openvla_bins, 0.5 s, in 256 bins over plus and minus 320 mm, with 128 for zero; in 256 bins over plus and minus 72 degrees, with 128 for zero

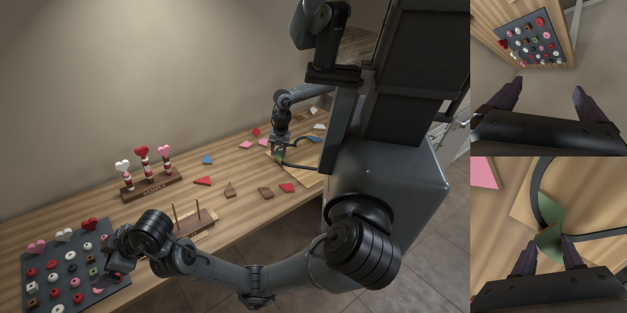R 212 -18 1326, 2 77 64, 97 14 -20, 45. L -310 254 647, -69 50 53, -1 73 -69, 94. Base. Camera 903, -1 -77 -64

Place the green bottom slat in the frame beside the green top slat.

148 130 127 127 72 82 100 128 128 128 128 128 128 255 128 128 128
